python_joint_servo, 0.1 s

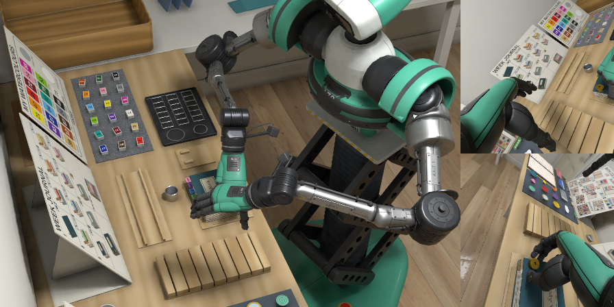R joints 40 45 -56 127 43 -67 15, 391 -39 53, 1 -2 -100, 62 78 -1, 24, tips 16 27 124, 24 66 126, 6 65 125, -10 43 56, -22 42 51. L joints 70 52 -58 106 84 -54 -9, 539 90 206, 12 -19 -98, -56 80 -22, 96, tips 15 12 123, 21 -106 124, 4 -106 125, -13 -107 122, -28 -104 102. Torso joints 242. Base. Camera 1242 1022 1553, -44 -56 -70, -79 61 1
right.servo_j([0.695, 0.791, -0.976, 2.214, 0.746, -1.164, 0.259])
right.gripper.move(0.024)
right.move_thumb(0.016, 0.027, 0.124)
right.move_index(0.024, 0.066, 0.126)
right.move_middle(0.006, 0.065, 0.125)
right.move_ring(-0.010, 0.043, 0.056)
right.move_little(-0.022, 0.042, 0.051)
left.servo_j([1.222, 0.904, -1.013, 1.843, 1.464, -0.948, -0.149])
left.gripper.move(0.096)
left.move_thumb(0.015, 0.012, 0.123)
left.move_index(0.021, -0.106, 0.124)
left.move_middle(0.004, -0.106, 0.125)
left.move_ring(-0.013, -0.107, 0.122)
left.move_little(-0.028, -0.104, 0.102)
torso.move(0.242)
base.move(0.000, 0.000, 0.000)

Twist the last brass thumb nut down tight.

right.servo_j([0.816, 0.800, -1.010, 2.060, 1.208, -1.100, -0.372])
right.move_thumb(0.015, 0.028, 0.124)
right.move_index(0.024, 0.067, 0.126)
right.move_middle(0.006, 0.066, 0.125)
right.move_ring(-0.010, 0.042, 0.058)
right.move_little(-0.022, 0.040, 0.053)
